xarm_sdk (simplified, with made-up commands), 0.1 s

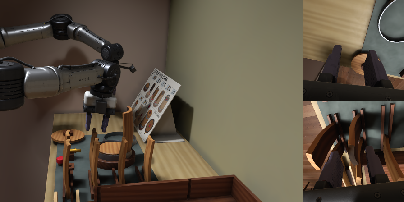R 512 -306 199, -14 -1 -99, 99 2 -14, 40. L 605 121 211, 0 14 -99, 0 -99 -14, 40. Base. Camera 446 -1243 548, 24 93 -27, 97 -23 6
right.set_servo_cartesian([511.9, -305.9, 199.3, -171.9, 0.1, 91.4])
right.set_gripper_position(360)
left.set_servo_cartesian([604.7, 121.1, 210.6, -172.2, -0.1, 0.1])
left.set_gripper_position(358)
base.move(0.0, 0.0, 0.0)

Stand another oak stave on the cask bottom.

right.set_servo_cartesian([507.7, -305.5, 171.3, -171.9, 0.2, 91.2])
right.set_gripper_position(270)
left.set_servo_cartesian([604.4, 121.4, 210.5, -172.3, -0.1, 0.1])
